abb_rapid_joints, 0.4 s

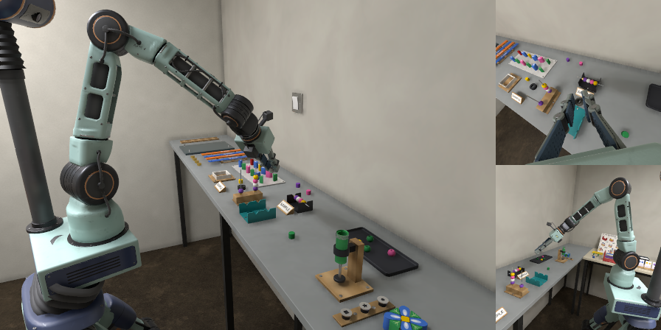R joints -13 12 -41 120 71 41 78, 560 -79 194, 64 27 -72, 40 -92 1, 18. Torso joints 320. Base. Camera -106 -868 516, 56 77 -30, 80 -59 -3
MoveAbsJ [-13.2,12.1,-40.6,120.3,71.1,40.8,78.1], vmax, fine, tool0;
g_MoveTo 18.4;
Set_torso [320.0];
Set_base [0.0,0.0,0.0];

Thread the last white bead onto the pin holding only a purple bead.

MoveAbsJ [-21.2,8.4,-35.7,123.9,62.6,36.9,84.7], vmax, fine, tool0;
g_MoveTo 13.7;
Set_base [0.1,0.2,0.0];
